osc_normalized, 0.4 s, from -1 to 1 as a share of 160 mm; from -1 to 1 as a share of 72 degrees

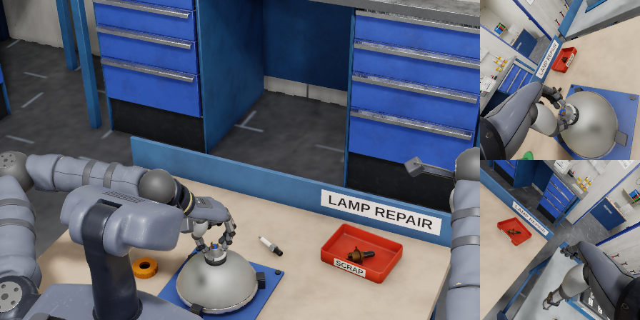R 450 -499 320, 0 0 -100, 100 0 0, 96, tips 15 -12 123, 21 106 124, 4 106 125, -13 107 122, -28 104 102. L 463 -2 140, 9 3 -100, -69 72 -5, 27, tips 15 -26 124, 24 -68 125, 6 -68 126, -10 -40 66, -21 -39 60. Camera -762 -521 1251, 78 29 -56, 33 -94 -3

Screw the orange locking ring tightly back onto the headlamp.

[0.000, 0.000, 0.000, 0.000, 0.000, 0.000, -1.00, 0.000, 0.000, 0.000, 0.000, 0.000, 0.000, 0.000, 0.000, 0.000, 0.000, 0.000, 0.000, 0.000, 0.000, 0.000, 0.044, 0.338, 0.143, -0.024, 0.010, 0.247, 0.07, -0.001, 0.059, 0.000, 0.000, -0.053, 0.000, 0.000, -0.060, 0.000, 0.000, 0.000, 0.000, 0.000, 0.000, 0.000]
